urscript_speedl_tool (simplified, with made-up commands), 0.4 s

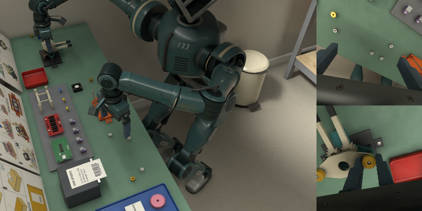R -477 926 1250, 0 100 0, 35 0 -94, 24. L -127 847 731, 0 100 0, -68 0 74, 110. Base. Camera 1839, 1 72 69, 100 -2 0

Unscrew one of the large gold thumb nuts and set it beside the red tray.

right: speedl(in_tool([0.001, 0.001, 0.000, 0.00, 0.00, -0.01]), a=5)
right: rq_move(165)
left: speedl(in_tool([0.000, 0.000, 0.000, 0.00, 0.00, 0.00]), a=5)
left: rq_move(0)
set_base([0.000, 0.000, 0.000])
